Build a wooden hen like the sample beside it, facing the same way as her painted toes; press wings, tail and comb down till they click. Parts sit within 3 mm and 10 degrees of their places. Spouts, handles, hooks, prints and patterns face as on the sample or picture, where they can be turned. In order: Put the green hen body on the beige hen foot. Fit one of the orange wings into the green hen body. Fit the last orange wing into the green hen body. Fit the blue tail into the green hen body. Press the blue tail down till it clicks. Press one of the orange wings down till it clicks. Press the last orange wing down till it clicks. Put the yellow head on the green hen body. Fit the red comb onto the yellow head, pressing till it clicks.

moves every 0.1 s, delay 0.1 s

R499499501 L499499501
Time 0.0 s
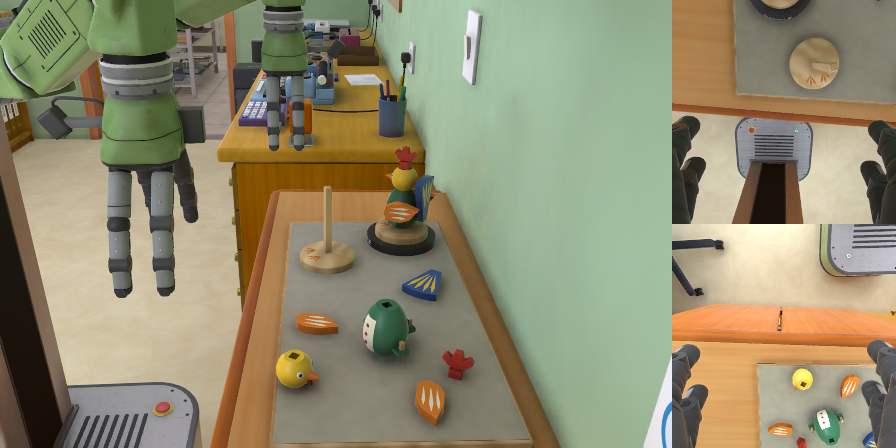C526 R456569379500600500493500600126t518426647i518574647m482574647r482426647e400534424 L479569479500600500508500400126t518574647i518426647m482426647r482574647e414526515

R501500502500498500500 L500500506500499500500
R504501503500495500500 L501501513500497500500
R510503505500488500500 L502503526500494500500
R517505508500481500500e505500498 L504504541500490500500e495510516
R523508511500475499500e505498499 L504505554500486500500e493512520
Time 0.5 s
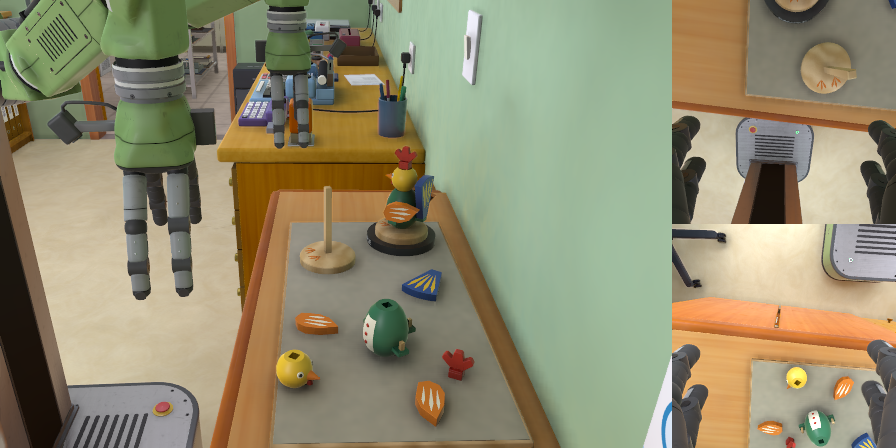C526 R459570380500600500481500598126t518426647i518574647m482574647r482426647e401534424 L480570486500600500514500401126t518574647i518426647m482426647r482574647e413526517

R527509514500472499500 L503506561500484500500e492511522
R528509515500470499500 L500506563500484500500
R527509516499470499500 L498506561501484500500
R527509517500470499500 L495505560501484500500
R527510518500470499500 L493504558501484500500
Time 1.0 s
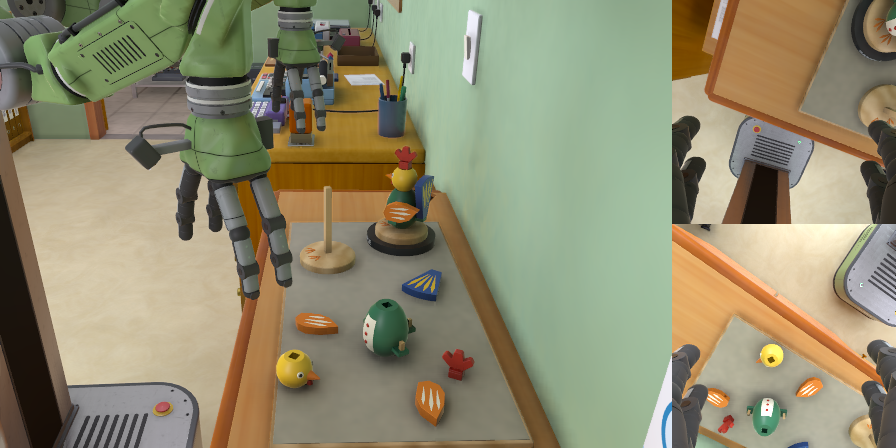C526 R473575387500600500436500576126t518426647i518574647m482574647r482426647e408534423 L481573516500600499540500409126t518574647i518426647m482426647r482574647e408532528

R527510519500470499500 L491504558501484500500
R526510521500470499500 L489504556501484500500
R525510523500470499500 L487504555501484500500
R525510524500470499500 L485503554501484500500
R523509523500472499500 L484502550501484501500
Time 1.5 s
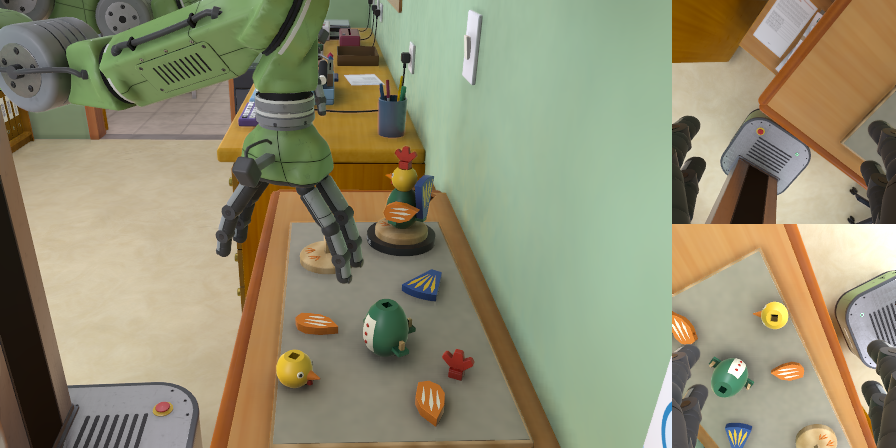C526 R486581396499600501407499537126t518426647i518574647m482574647r482426647e416534424 L476575542500600499563499422126t518574647i518426647m482426647r482574647e402534535

R521508522500474499500 L484501545501485501500
R516506518500479499500 L486501535501489500500
R511504513500486499500 L489501523501493500500
R505502507500492499500 L493500512500496500500
hold
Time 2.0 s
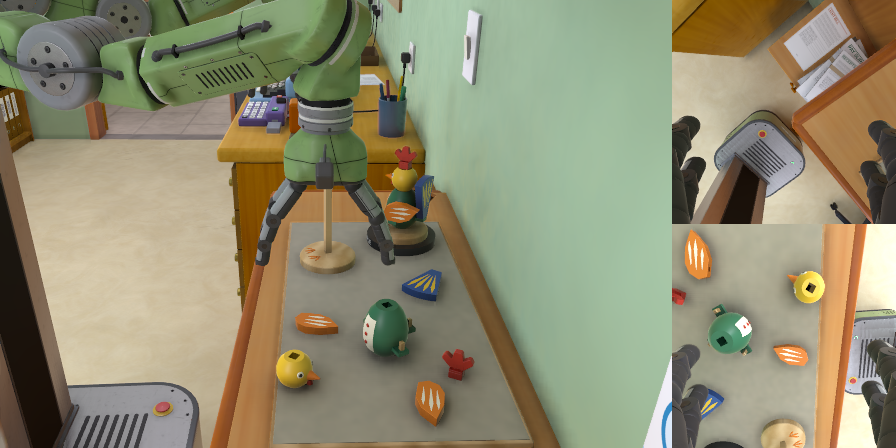C526 R496585407500600500400500495126t518426647i518574647m482574647r482426647e422534425 L469576563500600500579500438126t518574647i518426647m482426647r482574647e399534539

hold
hold
hold
hold
R498499500
hold
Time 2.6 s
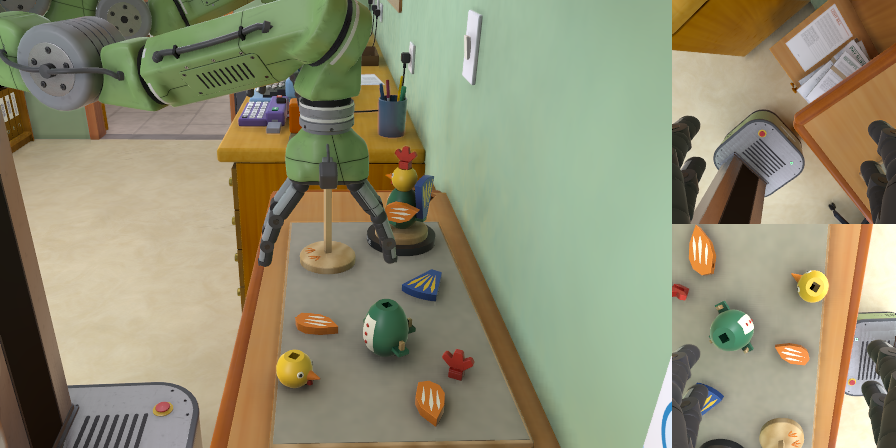C526 R496585407500600500400500494126t518426647i518574647m482574647r482426647e422534426 L469576564500600500579500439126t518574647i518426647m482426647r482574647e399534539

hold
hold
B500499501
R499499500 B502491504
B506478509
L500499498 B510463515
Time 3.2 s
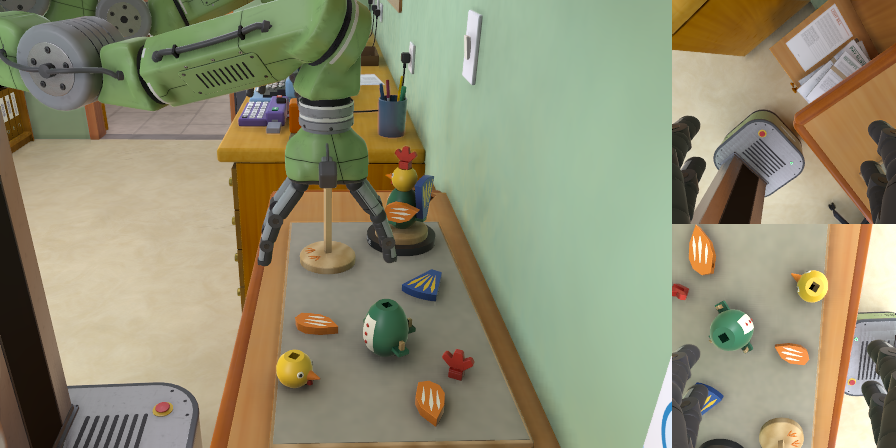C526 R497585407500600500400500493126t518426647i518574647m482574647r482426647e423534425 L469576564500600499579500439126t518574647i518426647m482426647r482574647e399534538

B512452520
B513447522
B514447522
B513453520
B510463516
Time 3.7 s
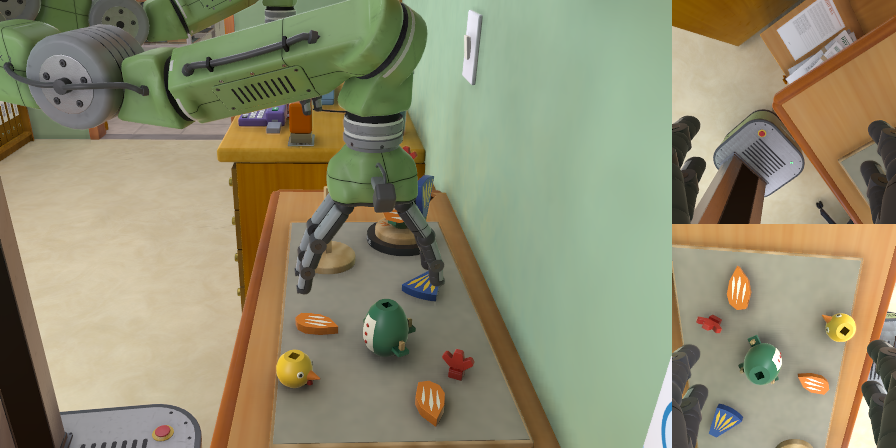C526 R510585392500600501401500487126t518426647i518574647m482574647r482426647e435534406 L472576546500600500583500445126t518574647i518426647m482426647r482574647e403534518

B506477510
hold
hold
L497500502500500500500
hold
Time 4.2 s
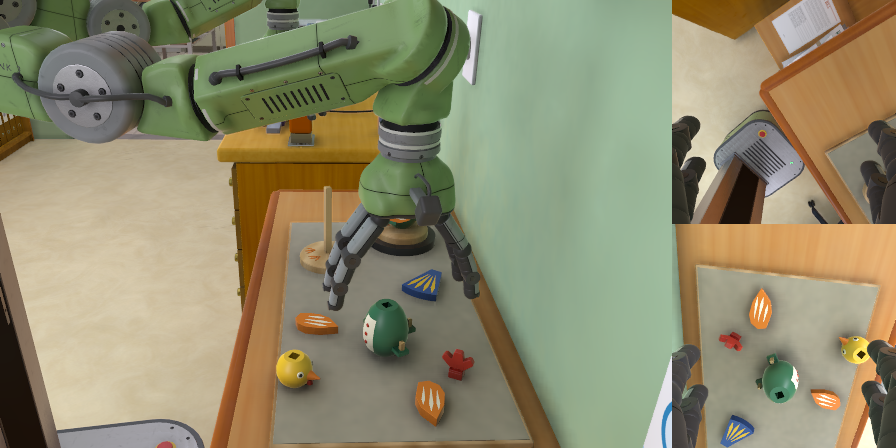C526 R516585387500600500401500484126t518426647i518574647m482574647r482426647e440534398 L473576540500600500585500447126t518574647i518426647m482426647r482574647e405534509

hold
hold
hold
L499499500
hold
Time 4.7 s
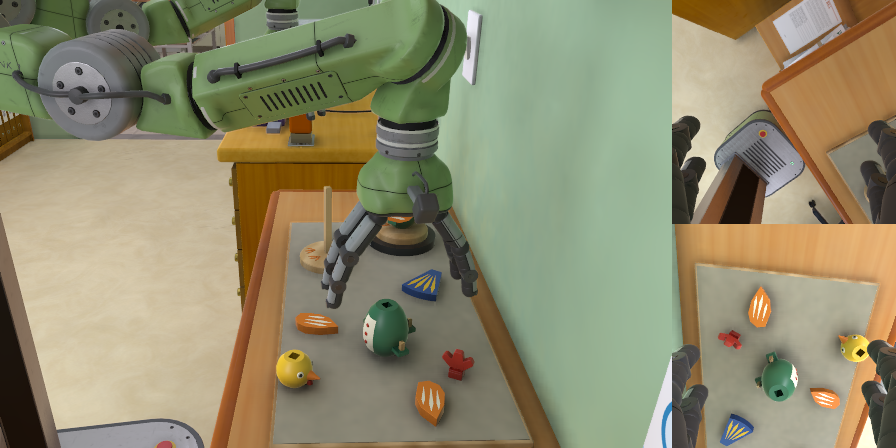C526 R516585387500600500401500484126t518426647i518574647m482574647r482426647e441534398 L473576540500600500585500447126t518574647i518426647m482426647r482574647e405534509

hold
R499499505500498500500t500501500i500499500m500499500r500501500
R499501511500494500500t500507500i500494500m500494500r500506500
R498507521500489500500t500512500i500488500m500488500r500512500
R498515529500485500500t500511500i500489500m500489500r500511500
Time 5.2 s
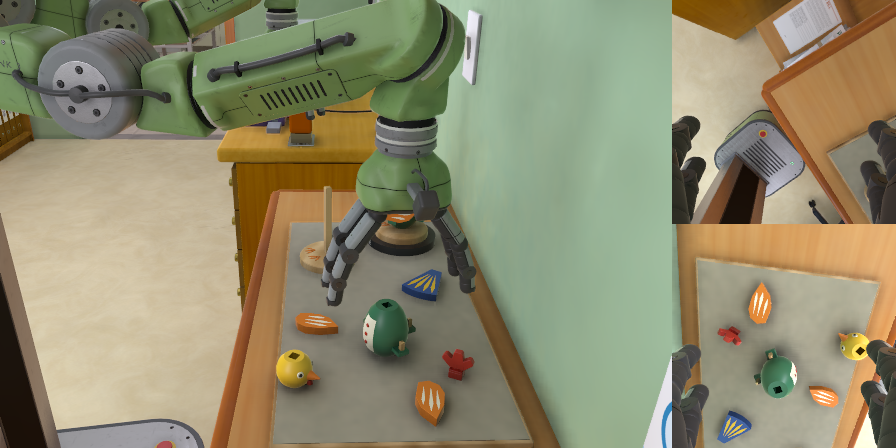C526 R516585389500600500402500480126t518428647i518572647m482572647r482428647e440534399 L473576540500600500585500447126t518574647i518426647m482426647r482574647e405534509

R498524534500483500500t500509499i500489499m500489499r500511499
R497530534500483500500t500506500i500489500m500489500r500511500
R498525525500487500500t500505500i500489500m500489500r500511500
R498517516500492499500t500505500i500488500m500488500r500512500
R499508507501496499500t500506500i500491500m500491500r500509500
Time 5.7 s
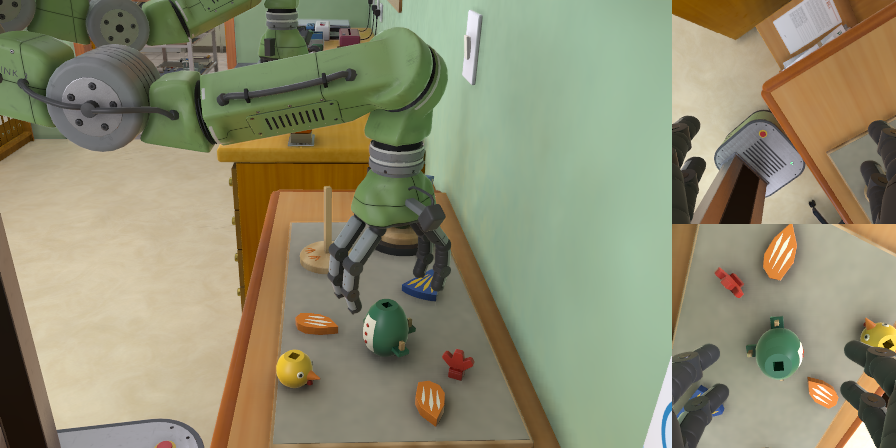C526 R515597404499600500411499455095t518443647i518554647m482554647r482446647e439539404 L473576540500600500585500447126t518574647i518426647m482426647r482574647e405534509

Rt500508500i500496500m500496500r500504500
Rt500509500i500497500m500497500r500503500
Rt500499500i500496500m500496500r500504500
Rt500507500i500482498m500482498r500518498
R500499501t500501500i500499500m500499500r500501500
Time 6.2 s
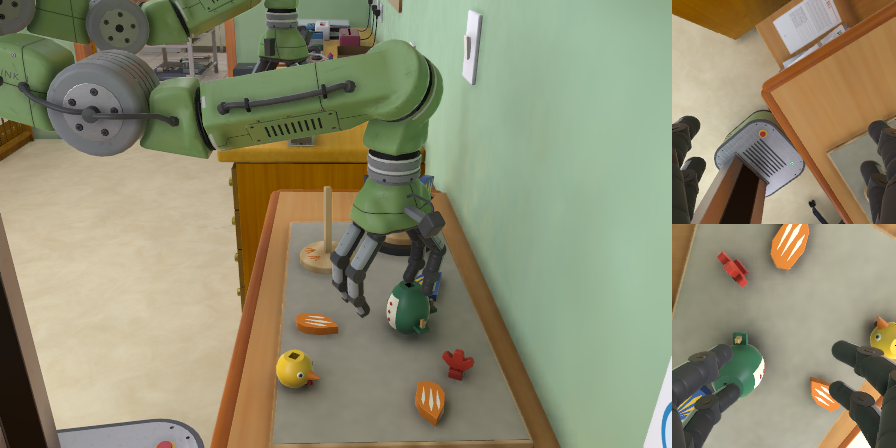C526 R515599406500600500413500452077t518452647i518545647m482545647r482455647e438540404 L473576540500600500585500447126t518574647i518426647m482426647r482574647e405534509

R503499505500501500500t500507500i500495500m500495500r500505500
R507499511500502500500t500501500i500509501m500509501r500491501
R513499519500503500500
R517500525500504500500
R515500523
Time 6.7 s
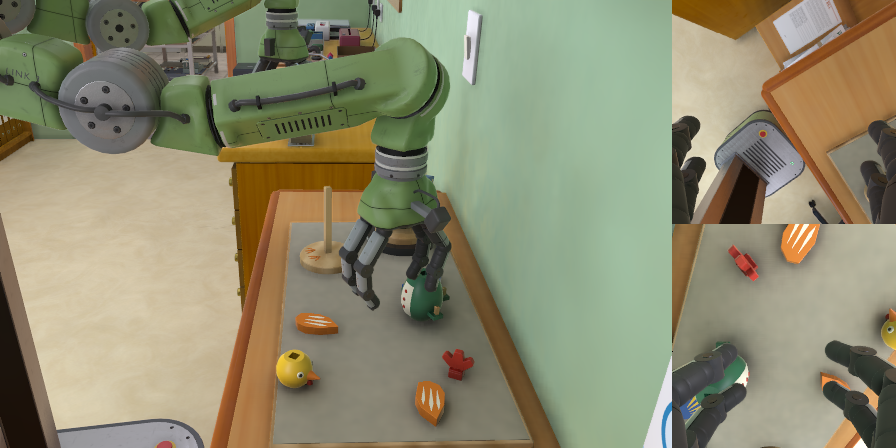C526 R517599409500600500412500453068t518456647i518540647m482540647r482460647e441540406 L473576540500600500585500447126t518574647i518426647m482426647r482574647e405534509

R510501517500502500500
R504500508
R501499502500501499500
hold
hold
